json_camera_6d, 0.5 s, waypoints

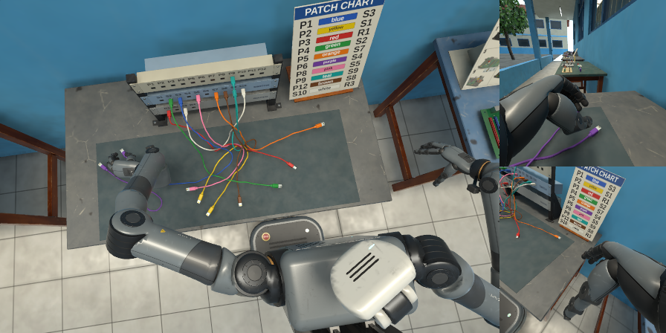R 596 0 992, -28 31 91, -32 -92 22, 96, tips 17 -13 122, 29 106 123, 6 107 125, -18 107 121. L -482 -39 1120, -40 -41 82, 91 -23 34, 21, tips 17 -28 123, 25 -65 124, 6 -65 124, -13 -40 67. Base. Camera 1196, 0 -21 -98
{"right": {"position": [0.596, 0.000, 0.992], "rotation": [-0.906, 0.231, -0.356, -0.322, -0.921, 0.221], "gripper": 0.096, "thumb": [0.017, -0.013, 0.122], "index": [0.029, 0.106, 0.123], "middle": [0.006, 0.107, 0.125], "ring": [-0.018, 0.107, 0.121]}, "left": {"position": [-0.482, -0.039, 1.120], "rotation": [-0.046, -0.882, -0.470, 0.914, -0.227, 0.337], "gripper": 0.021, "thumb": [0.017, -0.028, 0.123], "index": [0.025, -0.065, 0.124], "middle": [0.006, -0.065, 0.124], "ring": [-0.013, -0.040, 0.067]}, "base": [0.000, 0.000, 0.000]}

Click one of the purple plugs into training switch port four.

{"right": {"position": [0.597, 0.000, 0.992], "rotation": [-0.906, 0.231, -0.356, -0.322, -0.920, 0.222], "gripper": 0.096, "thumb": [0.017, -0.013, 0.122], "index": [0.029, 0.106, 0.124], "middle": [0.006, 0.107, 0.125], "ring": [-0.018, 0.107, 0.121]}, "left": {"position": [-0.494, -0.028, 1.166], "rotation": [-0.070, -0.889, -0.453, 0.908, -0.245, 0.341], "gripper": 0.021, "thumb": [0.017, -0.028, 0.123], "index": [0.025, -0.066, 0.124], "middle": [0.006, -0.066, 0.124], "ring": [-0.013, -0.040, 0.066]}, "base": [0.000, 0.000, 0.000]}
